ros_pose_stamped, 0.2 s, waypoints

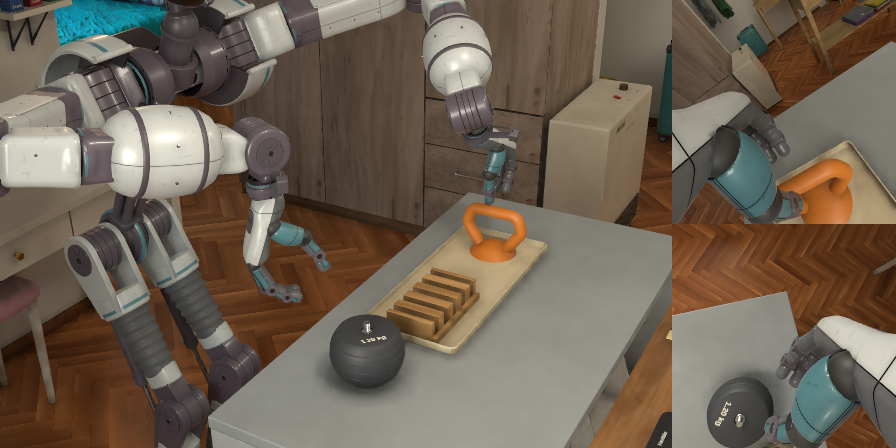R 561 -237 215, 49 46 -74, -54 -51 -67, 49, tips 21 23 153, 33 93 155, 9 93 154. L 653 371 157, -1 0 -100, 1 -100 0, 49, tips 21 -23 153, 30 -93 154, 6 -93 154. Base. Camera 1369 -1358 1004, -49 75 -45, 84 54 -3
right_pose: {position: {x: 0.5609, y: -0.2367, z: 0.2150}, orientation: {x: -0.856, y: 0.371, z: -0.144, w: 0.330}}
right_gripper: {position: 0.0494}
right_thumb: {thumb_x: 0.0214, thumb_y: 0.0229, thumb_z: 0.1529}
right_index: {index_x: 0.0334, index_y: 0.0927, index_z: 0.1547}
right_middle: {middle_x: 0.0089, middle_y: 0.0928, middle_z: 0.1544}
left_pose: {position: {x: 0.6527, y: 0.3708, z: 0.1574}, orientation: {x: -1.000, y: -0.003, z: 0.005, w: 0.001}}
left_gripper: {position: 0.0495}
left_thumb: {thumb_x: 0.0214, thumb_y: -0.0231, thumb_z: 0.1534}
left_index: {index_x: 0.0296, index_y: -0.0928, index_z: 0.1544}
left_middle: {middle_x: 0.0060, middle_y: -0.0931, middle_z: 0.1542}
base: {forward: 0.0000, left: 0.0000, turn_left: 0.000}

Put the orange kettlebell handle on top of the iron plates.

right_pose: {position: {x: 0.5616, y: -0.2355, z: 0.2147}, orientation: {x: -0.856, y: 0.371, z: -0.143, w: 0.330}}
right_gripper: {position: 0.0493}
right_thumb: {thumb_x: 0.0215, thumb_y: 0.0226, thumb_z: 0.1529}
right_index: {index_x: 0.0333, index_y: 0.0928, index_z: 0.1547}
right_middle: {middle_x: 0.0088, middle_y: 0.0923, middle_z: 0.1544}
left_pose: {position: {x: 0.6530, y: 0.3697, z: 0.1203}, orientation: {x: -1.000, y: -0.004, z: 0.002, w: 0.001}}
left_gripper: {position: 0.0499}
left_thumb: {thumb_x: 0.0217, thumb_y: -0.0226, thumb_z: 0.1533}
left_index: {index_x: 0.0296, index_y: -0.0930, index_z: 0.1545}
left_middle: {middle_x: 0.0055, middle_y: -0.0931, middle_z: 0.1543}
